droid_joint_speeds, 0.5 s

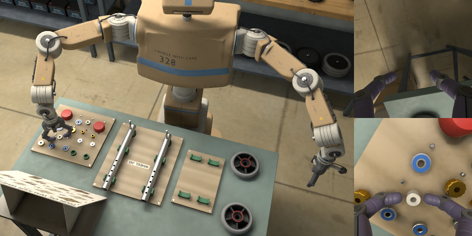R joints 99 61 -124 79 -63 9 -10, 376 -516 0, 0 0 -100, -48 88 0, 32, tips 0 -25 130, 0 24 131. L joints 104 45 -138 41 -70 35 -109, 430 580 80, 0 0 -100, 95 -31 0, 56, tips 0 37 146, 0 -36 147. Torso joints 505. Base. Camera 1148 134 1344, -58 -9 -81, -16 99 1

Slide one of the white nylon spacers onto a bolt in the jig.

[0.00, 0.00, 0.00, 0.01, 0.00, -0.01, 0.01, 0.85, 0.000, 0.010, 0.000, 0.000, -0.017, 0.000, 0.00, 0.00, 0.00, 0.00, 0.00, 0.00, 0.00, 0.55, 0.000, 0.000, 0.000, 0.000, 0.000, 0.000, 0.000, 0.000, 0.000, 0.000]
